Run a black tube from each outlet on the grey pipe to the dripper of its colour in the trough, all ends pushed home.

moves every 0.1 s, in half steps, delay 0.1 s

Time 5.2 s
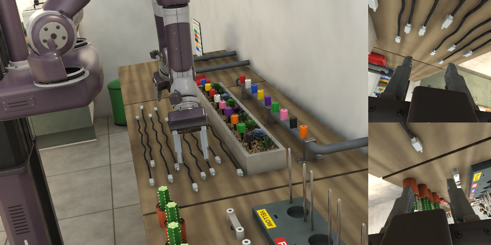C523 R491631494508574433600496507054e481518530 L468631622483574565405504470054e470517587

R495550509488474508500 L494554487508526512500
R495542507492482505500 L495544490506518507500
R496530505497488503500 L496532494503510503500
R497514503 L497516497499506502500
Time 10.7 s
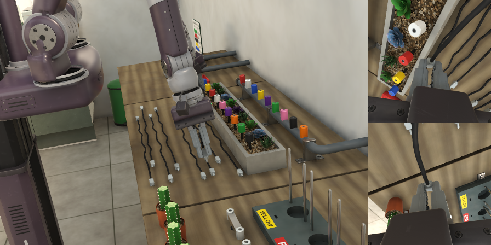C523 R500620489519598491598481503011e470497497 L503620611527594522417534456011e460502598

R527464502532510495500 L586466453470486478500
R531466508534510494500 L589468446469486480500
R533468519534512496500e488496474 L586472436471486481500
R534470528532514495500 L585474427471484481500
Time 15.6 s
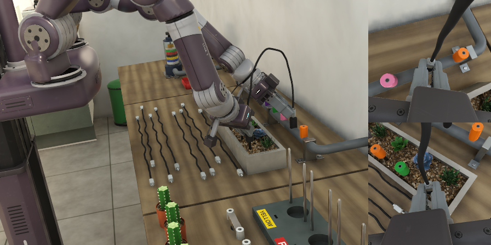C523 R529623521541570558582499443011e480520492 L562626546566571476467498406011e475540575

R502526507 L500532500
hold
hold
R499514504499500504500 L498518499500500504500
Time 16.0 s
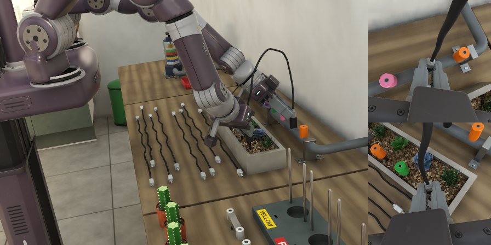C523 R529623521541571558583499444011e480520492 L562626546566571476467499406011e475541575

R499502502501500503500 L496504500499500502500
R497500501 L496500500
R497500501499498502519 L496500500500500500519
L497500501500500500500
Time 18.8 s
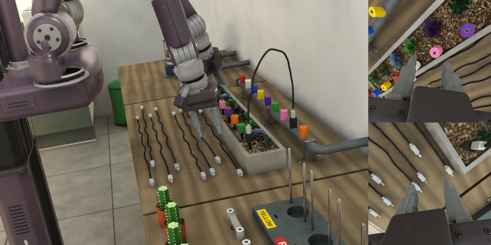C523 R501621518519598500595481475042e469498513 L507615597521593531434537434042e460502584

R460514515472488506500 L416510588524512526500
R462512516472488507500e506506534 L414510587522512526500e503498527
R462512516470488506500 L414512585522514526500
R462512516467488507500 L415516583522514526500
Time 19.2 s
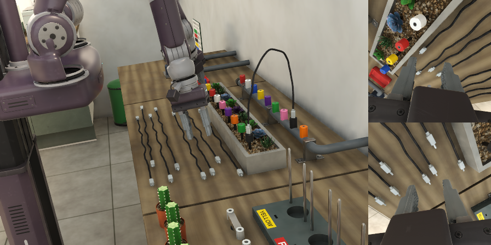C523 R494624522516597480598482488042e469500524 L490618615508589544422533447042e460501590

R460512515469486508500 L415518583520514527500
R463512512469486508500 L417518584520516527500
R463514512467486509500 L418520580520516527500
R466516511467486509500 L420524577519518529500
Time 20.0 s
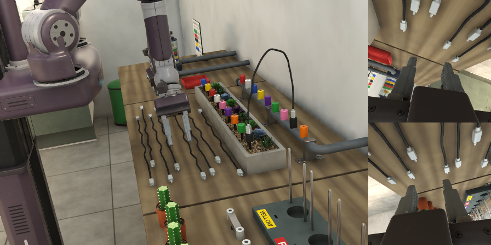C523 R480631527512578439599495514042e466516553 L459630646489575565404508475042e461516606

R480528503474490505500 L452540542511516521500
R484528503482492504500 L465534530508510514500
R491522501490496503500 L478526519505506508500
R494512498497498501500 L488512508
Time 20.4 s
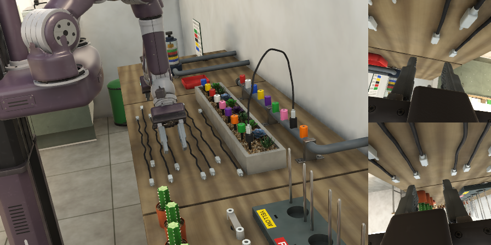C523 R478636528513571430598500518042e463527560 L453637652487571569402500482042e462526611

hold
R499498497500500500500 L499498497
hold
hold
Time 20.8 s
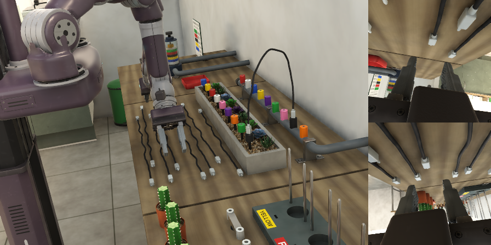C523 R477636527513571430598500519042e463528560 L453637652487571569402500482042e462527612

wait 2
L500498496
R500500496
L500498496
hold
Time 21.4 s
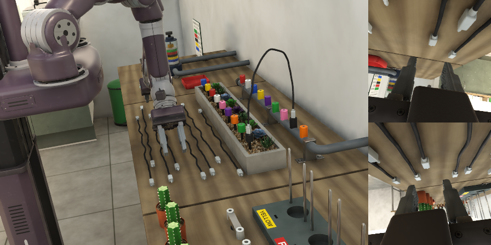C523 R478636527513571430598500519042e463528560 L453637652487571569402500482042e462527611

hold
hold
R499506497500500500483 L498506499500500500483
R498516499 L498514499
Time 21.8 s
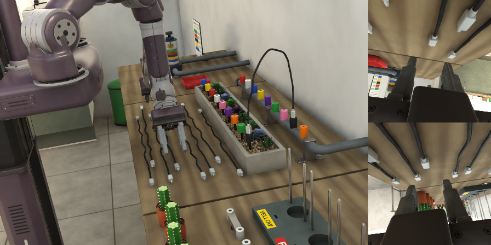C523 R478637527513571430598500519025e463528560 L453638652487571569402500482025e462527611

R498526499 L501526498
R496534499503500499500 L501532498
R496534499 L499532497
R498528499 L499526497
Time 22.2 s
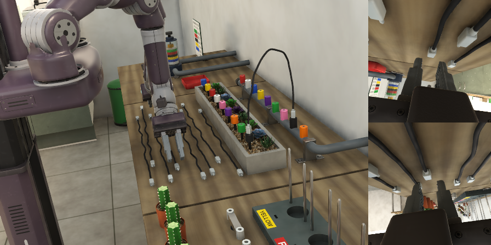C523 R477644527513571431598500518025e464534560 L453645651487571569402500482025e463534611

R499518497 L499518497
R499510497 L498510499
hold
R498500499
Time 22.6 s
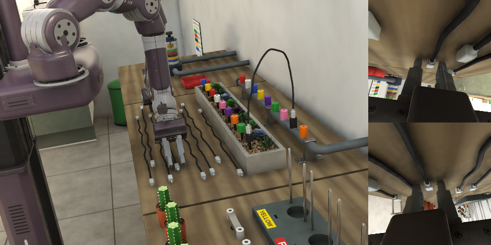C523 R477646527513571431598500518025e464537561 L453647652487571569402500482025e463537612

R498498499500500500475 L497498497500500500475
hold
L499498497
hold
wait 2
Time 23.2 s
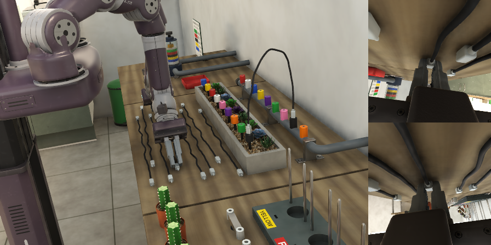C523 R477646527513571431598500518011e464537561 L453647652487571569402500482011e463537611

L498496499
R503488499503500497500 L498488499498500499500
R506476500508500497500 L497476501493500497500
R509462504517500494500 L499460504484500496500
R514452508525502490500 L497448507479500494500
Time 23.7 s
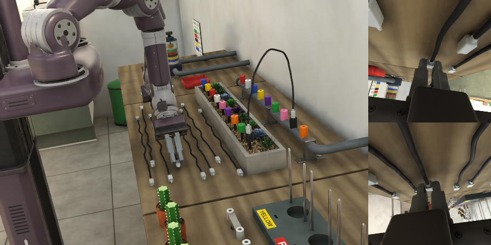C523 R479640528516576438598494518011e464530559 L453641652489576563402500482011e461530614

R522448510530504488500 L500446511475500493500
R529450515530504488500 L500448513473498492500
R535454522533504487500 L501452513472498489500
R538456525533506487500 L503454514470498489500
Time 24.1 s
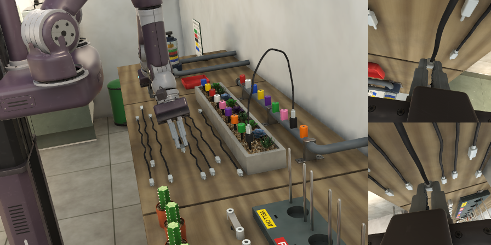C523 R486630532522587456597481513011e464514550 L454631655494588547402503481011e452512623

R540460526532508489500 L503458514473496488500
R537466527530506490500 L505462515475496486500
R528474521522504491500 L504472512483496489500
R518482513513504494500 L502482507489498494500
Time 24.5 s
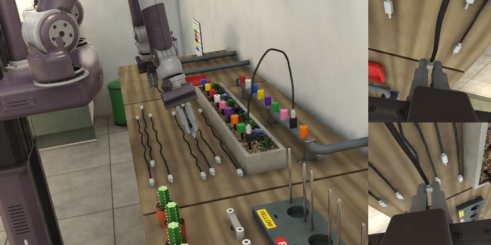C523 R493624538527592472596473504011e463505542 L455624658500595532403508477011e443502630

R509492505508502497500 L501490503494500498500
hold
hold
L497498497
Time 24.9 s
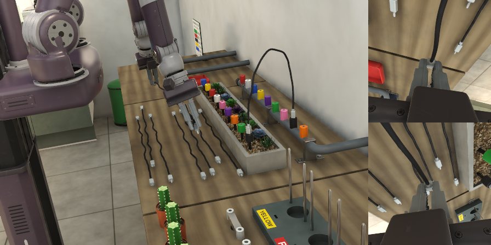C523 R494623538528593474596472503011e463504541 L455623658501595530403508478011e442500631

R499498497
hold
hold
B504503500
B515511500
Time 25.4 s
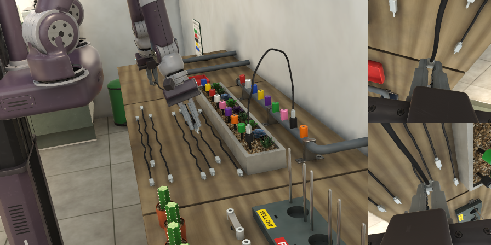C523 R494623538528593474596472503011e464504541 L455623658501595530403508478011e443500631

B527519500
B534524500
B533524500
B525518500
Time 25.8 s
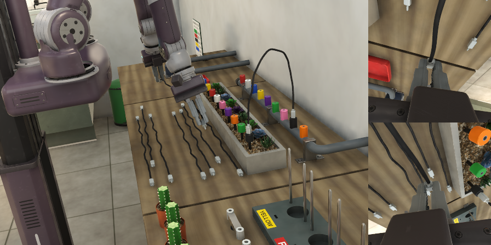C523 R504623548528593474596472503011e474504552 L465623668501595530403508478011e454500643

hold
hold
hold
hold
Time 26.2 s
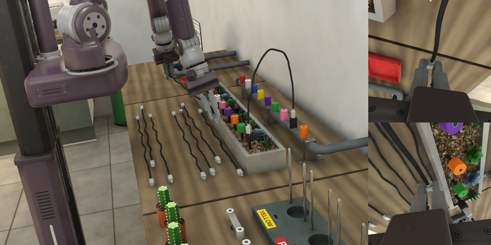C523 R506623551528593474596472503011e476503554 L467622671501595531403509478011e455500644

hold
hold
hold
hold
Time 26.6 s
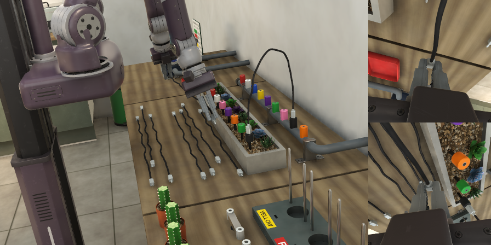C523 R508624552527593474596473503011e477504555 L469624673501595530403508478011e456500645

hold
hold
hold
R508494507504502500500 L501494503496498499500
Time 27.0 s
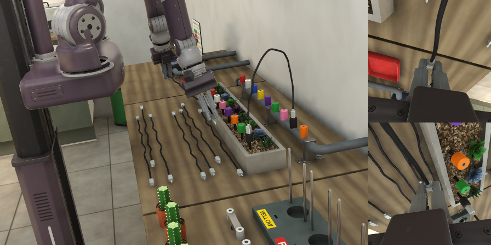C523 R507623552528593474596472503011e476504555 L468623672501595530403508478011e456500645

R516488515510504495500 L503488503491498495500
R528478528520506493500 L506478507483496489500
R541470539527510491500 L509468510478494483500
R549468551531512490500 L513466511473490481500
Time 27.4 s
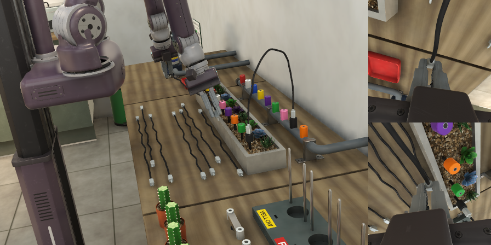C523 R513619558531594485595468495011e476501552 L470619674507598520404512473011e452496649

R555468559534514489500 L515466510471488481500
R556470566536514490500 L521470508471486481500
R553472574535514492500 L525470503472484479500
R547472580533516491500 L527472495474482479500
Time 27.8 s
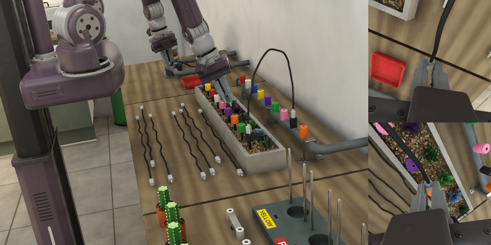C523 R525613572536593504591465477011e477499550 L474613676520598500410518460011e449490657

R543474585533516491500 L530472488474482479500
R540478588533516493500 L534476483474480479500
R538484587532516495500 L535480481474478479500
R537488589529516496500 L537484482475478482500
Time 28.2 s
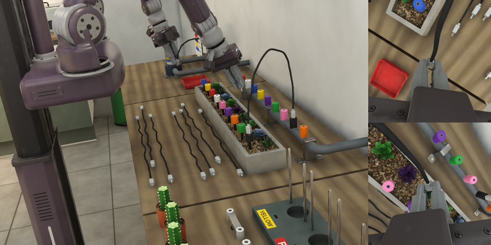C523 R533609588542589518586468461011e477503553 L480609673533594487418521446011e446490660

R535492588529516496500 L537488480475478482500
R530496586529516496500 L536494477476476485500
R527500583529516498500 L536498473476474485500
R523506579528516500500 L534504472478472485500
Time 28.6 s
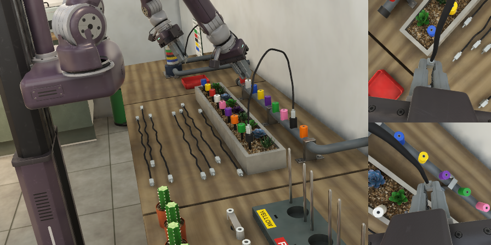C523 R540608607546583531580476445011e478511558 L488607669546586478432518429011e447493661

R520512576528516500500 L534508472477472487500
R516520570526516499500 L534516472476472489500
R514526565525516501500 L532524472478472490500
R513532556523516502500 L529532475479470492500
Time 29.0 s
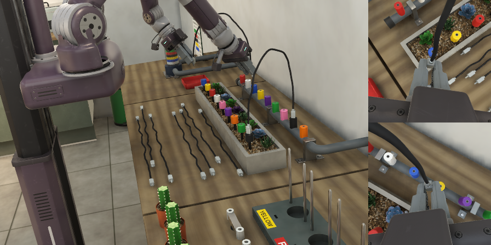C523 R545611623550577540572488432011e478524563 L496610664558577474449510414011e451500663

R511536545521514501500 L524534477481472493500
R506530530517510500500 L517528483485480494500
R501520515513506500500 L509518488491488496500
R498510506 L503508493496494500500
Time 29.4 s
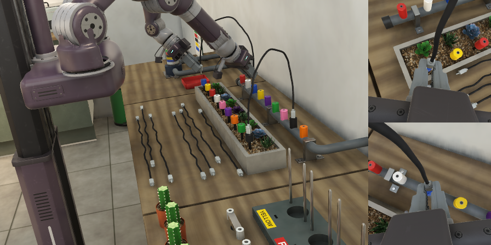C523 R547618631553572545566499425011e477537565 L501616660566571476465500406011e455507665

hold
L497498497500500500500
hold
hold
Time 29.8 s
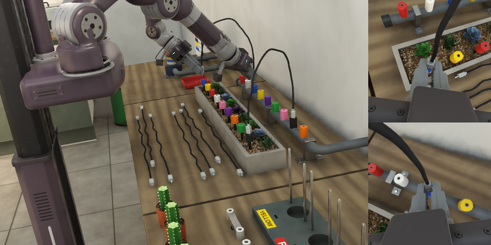C523 R547619632553571546566500425011e477538565 L501617660566571476467499406011e455508665

hold
L499498497
L499500497
R496502499 L501506498
R496508499 L501510498
R496512499 L501514498501500498500
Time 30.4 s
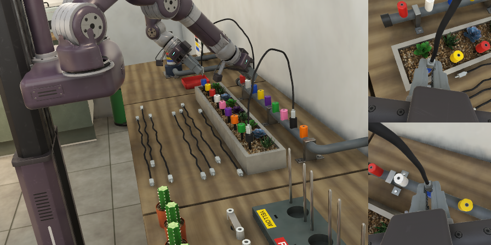C523 R547620632553571546566500425011e477539565 L502618660566571476467499406011e455509665

R496514499 L501516498
R496514499 L501516498
R498510499 L499512497500500500500
R499508497 L499506497
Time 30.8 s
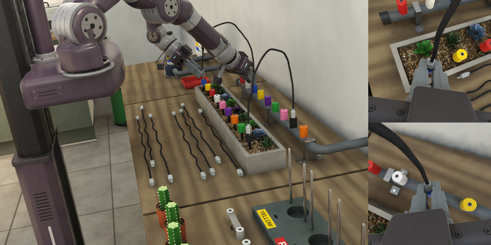C523 R547623633553571546566500425011e477542565 L502622660567570476467499406011e456513666

R499508497500502500500 L499506497
hold
R499506497499500502500
hold
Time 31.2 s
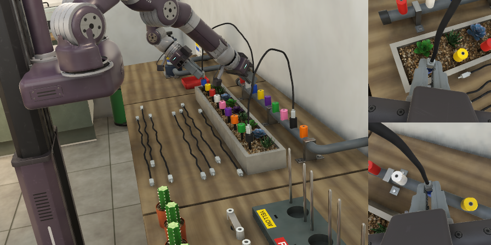C523 R547623633554570546565500424011e477543565 L502622660567570476467499406011e456513666

hold
hold
R499508497 L499506497
R499510497 L501508498
R499516497 L501510498
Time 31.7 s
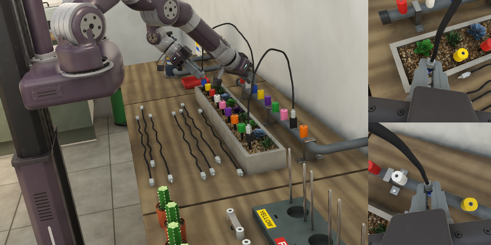C523 R547623633554570547565500424011e477543565 L502622660567570476467499406011e456514667

R501520498497500503500 L501514496500500504500
R501524498 L503520497
R501528498 L503524497502500507500
R502532501496500505500 L504526495
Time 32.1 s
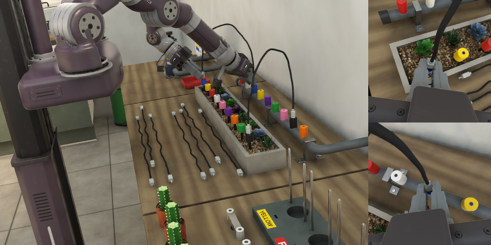C523 R547624633554570547565500424011e477545565 L502623660568570476467500406011e457515667

R502536501 L504530495501500509500
R502538501 L506528496
R502540501 L506526496
hold
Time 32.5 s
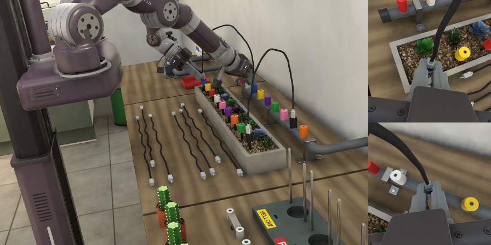C523 R547625633554570546565500424011e478545566 L502624660567570477467501406011e457516667

hold
hold
R501516498499500504500 L503514497498502506500
R499502497499500502500 L501502498497502503500
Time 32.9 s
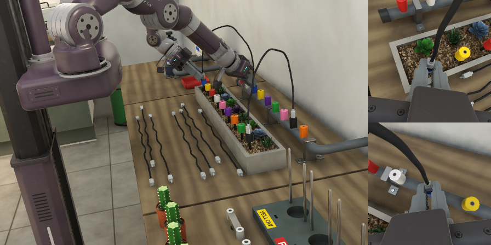C523 R547625633554570547565500424011e477545565 L502624660567570476467500406011e457516667

R499500497 L499500497
R499500497498500499519 L499500497502498501519
R499500497500500500500 L501500498502498501500
hold
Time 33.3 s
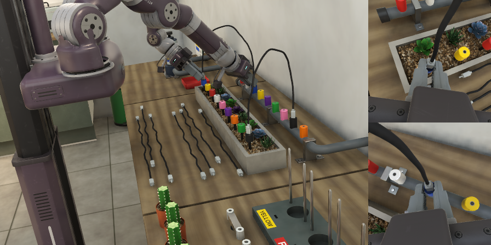C523 R547625632554571546565500424030e477545565 L502624660567570476467499406030e457515667

hold
hold
hold
R497496497 L496496499
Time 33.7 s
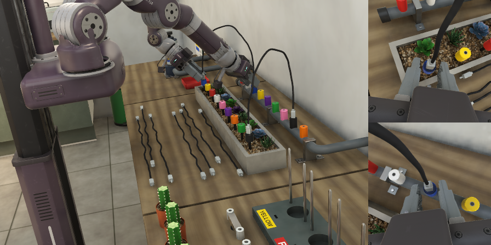C523 R547625632553571546565500424030e477544565 L502624660567571476467499406030e457515666

R492490493 L491490501
R486482486 L482482504
R473468475497498501500 L467470507502502501500
R465458468493496502500 L458460510505504504500
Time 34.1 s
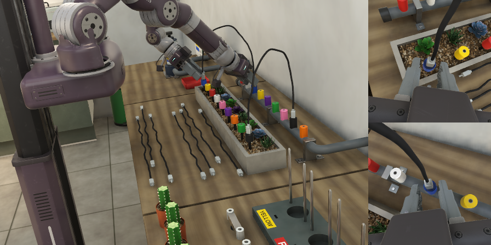C523 R544621630553571546565500424030e474540562 L498621661566571476466499406030e453511667

R463460462486492503500 L460464509511508511500
R464470461478488507500 L466474506518512515500
R466480455471484508500 L473488503523514519500
R465486446466482511500 L478498500526516523500
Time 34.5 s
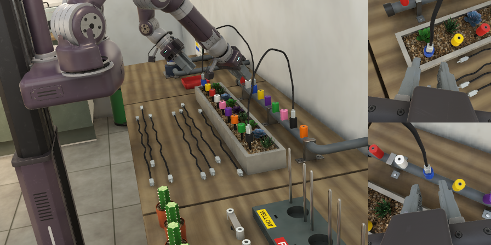C523 R538615623548577541570494429030e474523562 L492615663559578479460505408030e450501664

R463490439464480510500 L482504497525518524500
R460492431466480511512 L482506496525518524512
R457494426466482511500 L483508494526516523500
R458496420464482510500 L484510492528516523500
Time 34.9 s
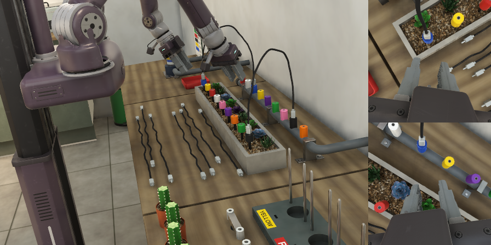C523 R531613611538589527580483443042e479507565 L488616663543589488448514416042e453497657

R457500415464480510500 L486514491528516523500
R458502414466480511500 L489516489526516523500
R460504412466480511500e504476495 L490518488526516523500
R461504411464480510500e506480496 L490518488526516523500
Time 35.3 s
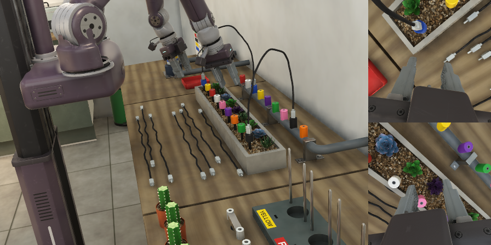C523 R522613592528596506589476462042e479499563 L486621661525597504434520428042e456498647

R462506407464482510500 L490518488526516523500
R465508406464482510500 L488518487526516523500
R467510406464480510500 L489518485525518524500
R468512409466480511500 L489520485525516524500
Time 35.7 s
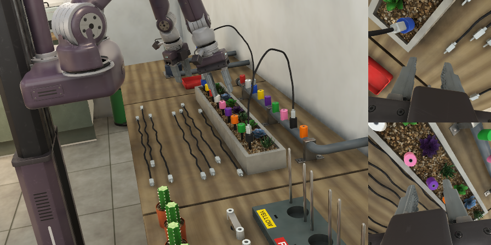C523 R515615573522597486595476481042e480497562 L484625659511597520422521441042e453505633

R474514411467480509500 L490520488526516523500
R476516412465482508500 L491518490526516521500
R477518414464482510500 L491516490526516523500e523534468
R479520419464480510500 L493514491526518523500e540526474
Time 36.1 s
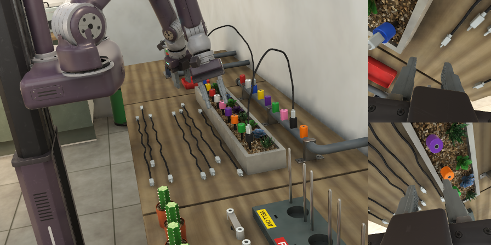C523 R510618558519593468598479497042e482501561 L482628657500593536414518452042e454513625

R485524426467480509500e511522506 L495514492526518521500e540530472
R486528429467480509500e520550514 L494514493526516521500
R488532436464480510500 L494514493526516523500
R492534441465482508500 L492516493526516523500
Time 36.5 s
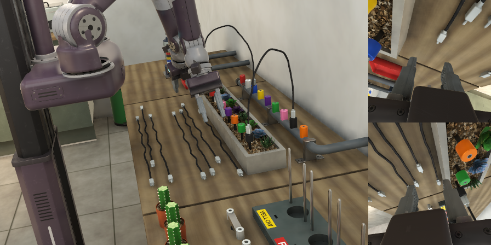C523 R507624543519584449598488516042e486510564 L481632656491584553406511466042e462520619

R496542449469482508500 L491518495523516519500
R497548456474484507500 L493516495519514518500
R499542470481488506500 L495514496515510512500
R501532481489494502500 L497512497508506507500
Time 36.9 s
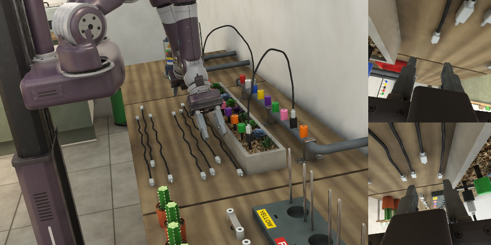C523 R507633533521573434596499529042e489524566 L480636655486573567403502478042e466529614

R499516491
L496500499500500500500
hold
L498500499
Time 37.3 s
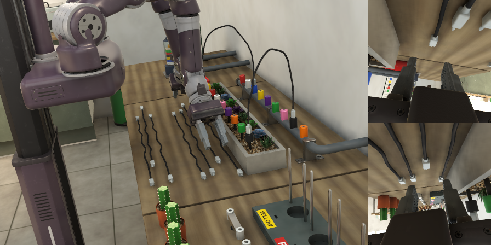C523 R507636531522571432595500530042e489527567 L480637655486571569402500479042e467530613

hold
hold
R499508497500500500485 L499504497500500500483
R499516497 L498514499
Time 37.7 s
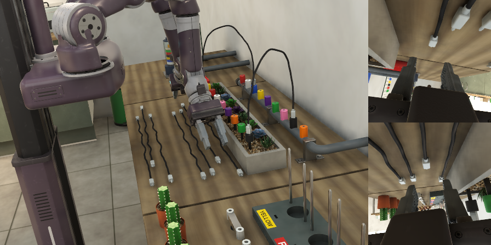C523 R507637531522571432595500530033e489528567 L480638655486571569402500479042e467531613

R499526497 L500526500502500501500
R501534498502498501500 L500532500
R500534500 L501532498500502500500
R498528499 L499526497
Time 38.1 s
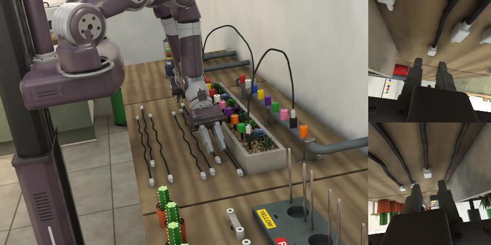C523 R507643531522571433595500531027e490534567 L480643655485570569402500479025e468537613

R498518499 L499518497
R498510499 L498510499
hold
hold
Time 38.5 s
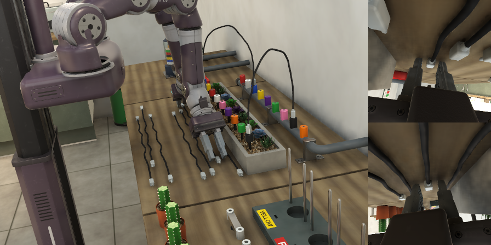C523 R507646531522571433595500531027e490537567 L480647655486571569402500480025e469540613

hold
R498500499500500500473 L499498497500500500475
hold
hold
